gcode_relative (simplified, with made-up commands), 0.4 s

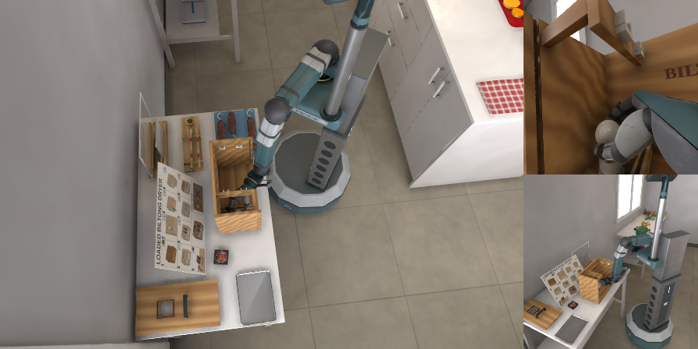R 112 667 857, -35 81 -47, 67 56 48, 35, tips 14 18 124, 21 67 125, 3 69 126. Base. Camera -190 1060 2426, 18 -36 -92, -89 -46 1

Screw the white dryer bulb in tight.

G91 G1 X1.0 Y-0.6 Z-1.4 A10.2 B7.6 C0.9 S17.9
M100 (middle) -0.2 0.0 -1.1
